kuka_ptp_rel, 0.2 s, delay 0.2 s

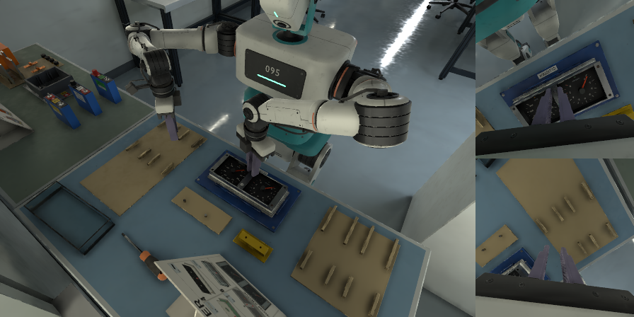R joints 89 56 -76 122 97 -101 110, 376 -223 125, 0 0 -100, -69 -73 0, 28. L joints 116 19 -113 126 -77 65 82, 296 53 59, 0 0 -100, 31 95 0, 15. Torso joints 300. Base. Camera 755 340 748, -52 -40 -76, -61 79 1

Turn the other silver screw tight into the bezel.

R: PTP_REL {A1 0.00, A2 0.08, A3 0.03, A4 0.04, A5 0.02, A6 0.01, A7 -0.04}
L: PTP_REL {A1 2.17, A2 -0.99, A3 -1.86, A4 0.05, A5 1.40, A6 -2.37, A7 25.07}
